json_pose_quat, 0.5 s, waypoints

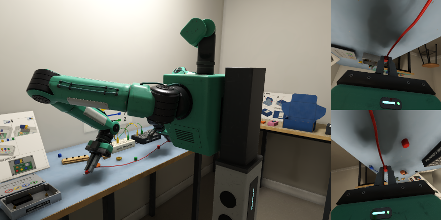R 405 -222 66, 1 -67 -74, 100 0 2, 11. L 403 336 64, -17 66 -73, -97 -26 0, 11. Base. Camera -435 855 504, 62 -76 -18, -77 -64 3
{"right": {"position": [0.405, -0.222, 0.066], "rotation": [0.259, 0.663, 0.658, -0.246], "gripper": 0.011}, "left": {"position": [0.403, 0.336, 0.064], "rotation": [0.226, -0.737, 0.567, 0.291], "gripper": 0.011}, "base": [0.000, 0.000, 0.000]}

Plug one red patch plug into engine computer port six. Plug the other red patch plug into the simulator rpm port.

{"right": {"position": [0.430, -0.214, 0.196], "rotation": [0.175, 0.744, 0.635, -0.118], "gripper": 0.000}, "left": {"position": [0.429, 0.297, 0.194], "rotation": [0.146, -0.803, 0.556, 0.155], "gripper": 0.000}}
